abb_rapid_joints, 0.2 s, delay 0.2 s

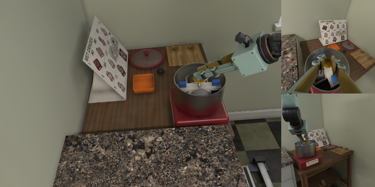R joints -22 41 140 144 52 0, 630 405 249, 41 66 -63, 84 -54 -1, 26. Torso joints 242. Camera -89 592 850, 72 6 -69, -1 -100 -10
MoveAbsJ [-21.6,40.7,140.2,144.0,51.7,-0.1], vmax, fine, tool0;
g_MoveTo 25.8;
Set_torso [242.2];

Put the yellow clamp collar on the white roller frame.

MoveAbsJ [-21.6,41.2,140.2,144.3,51.9,-0.4], vmax, fine, tool0;
g_MoveTo 13.8;
